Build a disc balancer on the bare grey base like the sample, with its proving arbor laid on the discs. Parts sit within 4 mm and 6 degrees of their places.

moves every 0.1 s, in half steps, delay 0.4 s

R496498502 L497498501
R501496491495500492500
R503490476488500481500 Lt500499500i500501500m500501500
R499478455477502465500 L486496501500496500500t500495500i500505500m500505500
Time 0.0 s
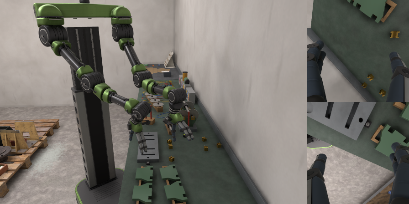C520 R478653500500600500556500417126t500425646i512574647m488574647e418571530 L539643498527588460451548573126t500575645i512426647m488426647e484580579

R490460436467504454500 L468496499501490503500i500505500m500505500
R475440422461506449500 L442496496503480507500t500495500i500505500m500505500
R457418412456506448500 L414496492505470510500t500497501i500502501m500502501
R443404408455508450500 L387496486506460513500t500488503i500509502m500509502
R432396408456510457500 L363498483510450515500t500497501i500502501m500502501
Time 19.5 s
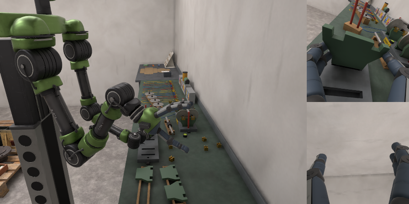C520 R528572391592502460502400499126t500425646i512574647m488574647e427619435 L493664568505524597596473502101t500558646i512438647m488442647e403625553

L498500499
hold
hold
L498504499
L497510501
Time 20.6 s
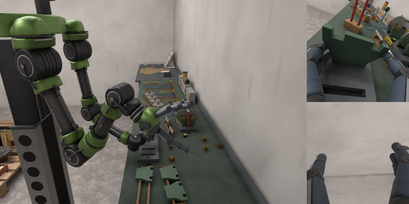C520 R528572391592502460502400499126t500425646i512574647m488574647e427619435 L493668568505524597596473501101t500559646i512438647m488442646e404625553

Lt500504500i500496500m500496500
Lt500506500m500494500
Li500499500m500494500
Lm500494500
Lm500494499
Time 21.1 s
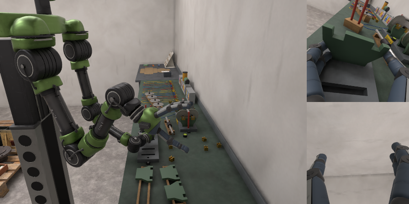C520 R528572391592502460502400499126t500425646i512574647m488574647e427619435 L493669568505523597596473501107t500561646i512436647m488439646e405625552

Lm500494499
Lm500494499
Lm500494499
Lm500494498
Lm500494498
hold
L496500500m500494498
L496498484m500494498
L497488466497500498500t500497500i500504500m500500499
L517466456488498497500t500489500i500512500m500511500
L540438461474494496500i500512500m500513501
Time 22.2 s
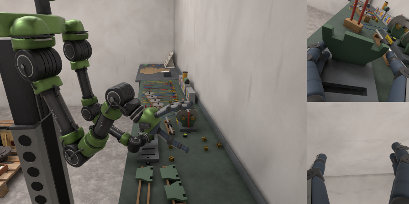C520 R528572391592502460502400499126t500425646i512574647m488574647e427619435 L493669568505523597596473501117t500567646i512433647m488434647e405625552

L572416485455490494500t500490499i500512500m500513500
L599408510439488494500t500490499i500512500m500512500
L620412530426486491500t500490500i500512500m500512500
L633426538417484490500t500488500i500512500m500512500
L643452541411484489500t500488500i500512500m500512500
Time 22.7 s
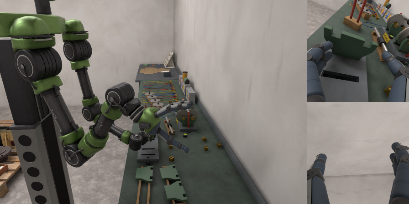C520 R528572391592502460502400499126t500425646i512574647m488574647e427619435 L498661561503535594596472507095t500557646i512445647m488443647e408624550

L646480543409482488500t500489500i500512500m500512500
L644512544411484489500t500488500i500512500m500512500
L636536542414484488500t500489500i500506500m500512500
L619556539423486489500t500493499i500505499m500505499
L599564534436486490500t500497500i500503500m500502500
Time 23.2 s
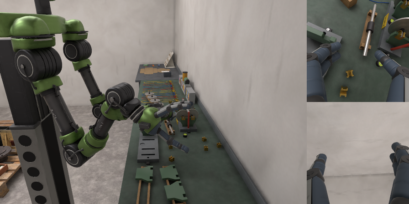C520 R528572391592502460502400499126t500425646i512574647m488574647e427619435 L523649566497577563592478531064t500542646i512461647m488459647e423620549

L572562524451490492500t500495499i500505500m500504500
L547550514466494494500t500486496i500510498m500511498
L524532507480496498500t500497500i500502500m500502500
Lt500503501i500499500
Li500496501
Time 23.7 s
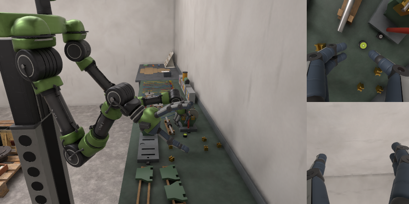C520 R529572391592502460502400499126t500425646i512574647m488574647e427619435 L550659573498599512587495550043t500530645i512471646m488470646e448608557

hold
R497498501
hold
hold
L498518499
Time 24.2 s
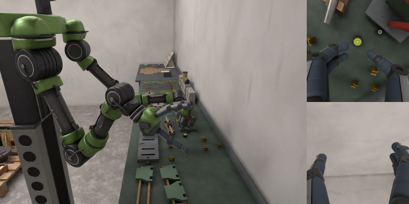C520 R528572391592502460502400499126t500425646i512574647m488574647e427619435 L555664574500600500585500552037t500528645i512473646m488473646e454604561

L498538499
L497558501
L499566502
L498564503
L499552502
L497530501
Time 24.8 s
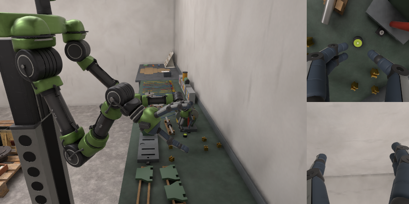C520 R528572391592502460502400499126t500425646i512574647m488574647e427619435 L555668574500600500585500552039t500529645i512473646m488473646e454603561

hold
hold
Lt500496500i500504500m500504500
Lt500492500i500507500m500507500
Lt500496499i500503500m500503500
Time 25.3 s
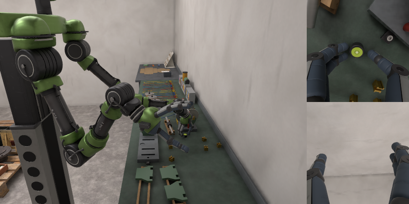C520 R528572391592502460502400499126t500425646i512574647m488574647e427619435 L556679574499600500585500552039t500529645i512473646m488473646e457601561

Lt500498500i500502500m500502500
Lt500496500i500504500m500504500
hold
L497498501t500496500i500505500m500504500
Lt500498499i500502499m500501499
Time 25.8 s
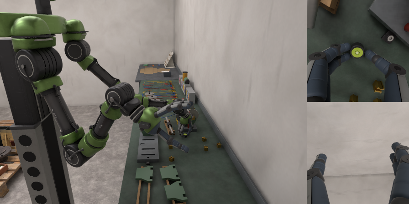C520 R528572391592502460502400499126t500425646i512574647m488574647e427619435 L556679574500600500585500552029t500523645i512477646m488477646e457601561

Lt500493497i500506498m500504498
Lt500487495i500510496m500508497
L497496501t500486495i500512496m500509497
L497484501t500489497i500511497m500507499
L497468501t500492498i500510497m500504499
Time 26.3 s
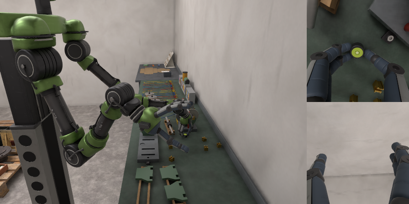C520 R528572391592502460502400499126t500425646i512574647m488574647e427619435 L555679574500600500585500552023t500520645i512479647m488481646e457601561

L497446501
L497434501
L497436501
L497448501
L497468501
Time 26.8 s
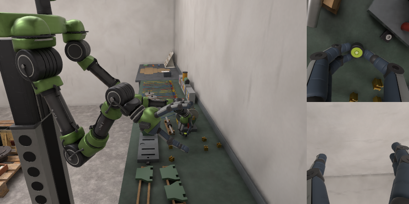C520 R528572391592502460502400499126t500425646i512574647m488574647e427619435 L556677574500600500585500552021t500519645i512479647m488483646e456602561

hold
hold
hold
hold
L479494492
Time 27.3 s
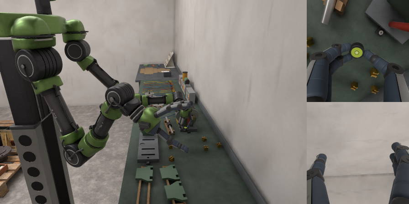C520 R528572391592502460502400499126t500425646i512574647m488574647e427619435 L555666574500600500585500552021t500519645i512479646m488483646e454603561

L457490481500496500500
L426486467500494500500
L405480457500490500500
L380478447499488502500t500491497m500505499
L367474441499486502500t500490496i500512496m500506498
L359474436498486503500t500488496i500513496m500507498
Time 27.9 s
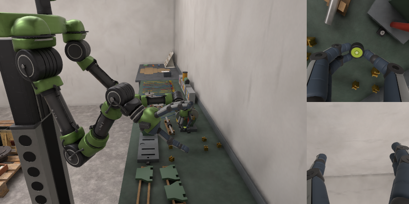C520 R529572391592502460502400499126t500425646i512574647m488574647e427619435 L553665573500600500585500552021t500519645i512479646m488483646e451606560

L357472435498486503500t500488495m500508497
L355474434498486503500
L355474434500484504500
L355474434500484504500
L359474436500484504500
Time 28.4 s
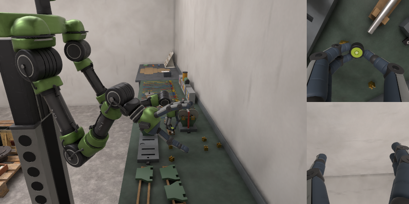C520 R528572391592502460502400499126t500425646i512574647m488574647e427619435 L529661562500600500580500559021t500519645i512479646m488483646e430618556

L367484441498486503500
L382500448498488503500
L418528465
L456554480499496502500
L484570495t500491497i500512496m500506498
